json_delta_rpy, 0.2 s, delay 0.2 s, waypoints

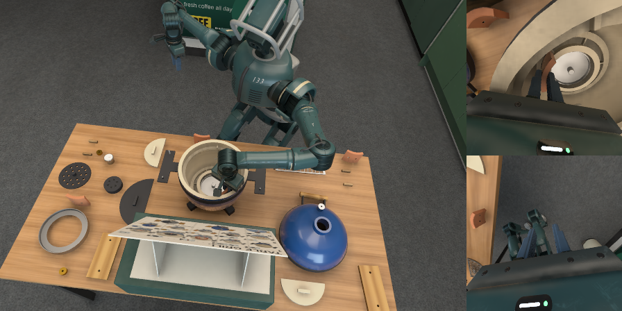R 256 -303 1001, 1 0 -100, -25 -97 0, 33. L 470 262 890, -7 0 -100, 18 -98 -1, 12. Base. Camera 851 605 1879, -42 -37 -83, -72 70 5

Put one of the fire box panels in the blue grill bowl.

{"right": {"position": {"x": -0.3, "y": 0.5, "z": 0.0}}, "left": {"position": {"x": -5.7, "y": -0.1, "z": -2.0}, "rotation": {"roll": 0.6, "pitch": -3.8, "yaw": 0.0}, "grip": 0.00}, "base": {"forward": 0.0, "left": 0.1, "turn_left": 0.0}}
